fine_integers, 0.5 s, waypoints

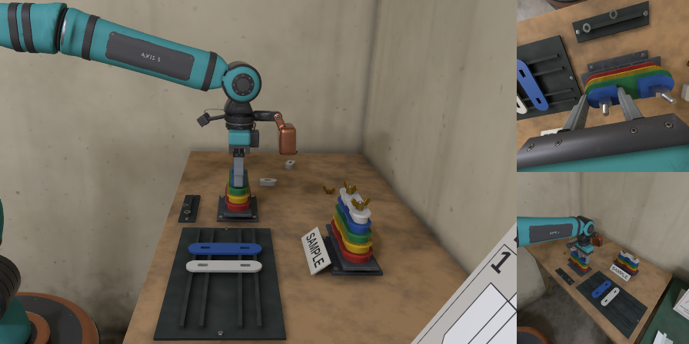R 630 197 104, 0 0 -100, -21 98 0, 51. Camera 830 -779 465, -15 93 -33, 99 17 3
63016,19703,10407,3295,-31230,49,5053

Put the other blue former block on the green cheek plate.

63033,19664,10097,3300,-31248,35,6153
